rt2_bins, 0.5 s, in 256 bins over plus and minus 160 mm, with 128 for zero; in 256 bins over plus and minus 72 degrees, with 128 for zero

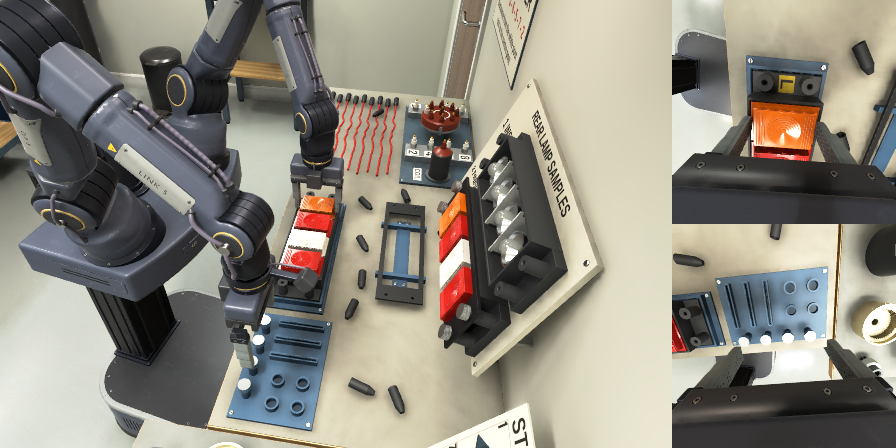R 432 -283 133, 0 0 -100, 16 -99 0, 110. L 387 119 66, 0 0 -100, 99 16 0, 82. Base. Camera 681 -679 773, -22 71 -67, 95 31 2

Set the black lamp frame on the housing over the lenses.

0 128 128 128 128 128 128 1 152 129 159 128 128 128 0 128 128 128
